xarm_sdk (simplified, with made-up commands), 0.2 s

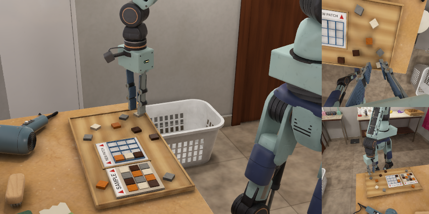R 403 -341 58, 0 0 -100, 6 -100 0, 31. Base. Camera 1099 660 653, -55 -70 -44, -79 62 0
arm.set_servo_cartesian([402.6, -340.6, 58.2, 179.9, 0.1, 3.6])
arm.set_gripper_position(189)
base.move(0.0, 0.0, 0.0)

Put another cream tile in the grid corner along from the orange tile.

arm.set_servo_cartesian([394.4, -352.3, 54.8, 179.9, 0.0, 5.0])
